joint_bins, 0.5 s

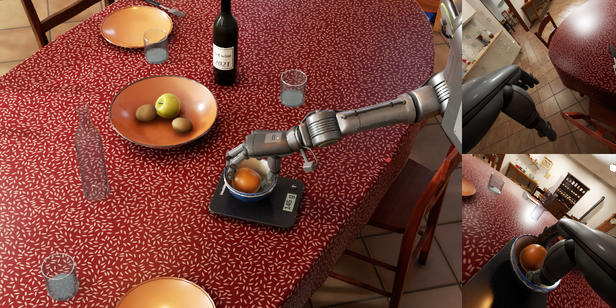R joints -22 25 108 -8 -37 41, 429 -499 80, 29 -11 -95, 88 -36 31, 67, tips 18 11 148, 28 96 149, 8 95 149, -12 51 67, -26 50 60. L joints 31 12 94 8 -86 9, 729 265 264, 0 0 -100, -100 0 0, 114, tips 18 13 147, 25 -124 148, 5 -124 149, -15 -125 145, -33 -123 122. Torso joints 921. Camera 813 798 1482, -18 -69 -70, -97 24 1

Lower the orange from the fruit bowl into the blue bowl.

128 128 128 128 128 128 160 128 125 128 128 130 128 128 131 128 128 128 128 128 128 128 128 128 128 128 128 128 255 128 128 128 128 128 128 128 128 128 128 128 128 128 128 128 128
